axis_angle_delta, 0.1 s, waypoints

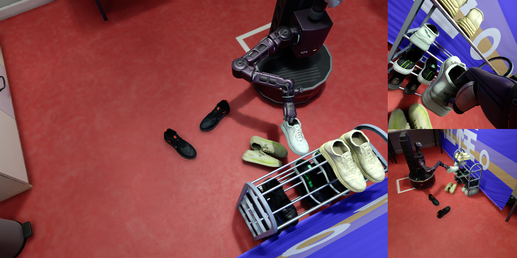R 517 -245 421, 24 -5 -97, 97 -5 24, 1, tips 12 24 104, 21 39 104, 5 38 103, -9 36 47, -18 35 43. Base. Camera 1076 -777 1743, -43 2 -90, 19 98 -7

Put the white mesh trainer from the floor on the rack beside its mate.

position: 5.3 1.4 0.3; rotation: -0.08 -0.36 0.93 1.1; gripper: 0.0; thumb: 0.6 3.6 -1.9; index: -0.4 -0.7 -0.3; middle: -0.3 -2.1 -1.9; ring: 0.0 0.0 0.0; little: 0.1 -0.1 0.1
base: 0.0 0.0 0.0
